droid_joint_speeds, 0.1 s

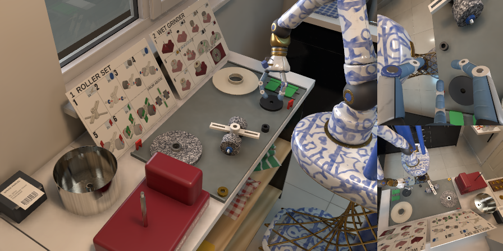R joints 36 26 12 119 17 63 7, 353 -49 979, -25 49 -83, 67 -53 -51, 58, tips 0 -44 147, 29 17 147, -29 17 147. Torso joints 587. Base. Camera -33 1182 1961, 39 -63 -67, -84 -54 1

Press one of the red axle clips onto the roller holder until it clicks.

[0.03, -0.38, -0.06, 0.31, -0.39, -0.40, -0.35, 0.67, 0.000, 0.031, 0.000, 0.000, 0.000, 0.000, 0.000, 0.000, 0.000, 0.000, 0.000, 0.000, 0.00]
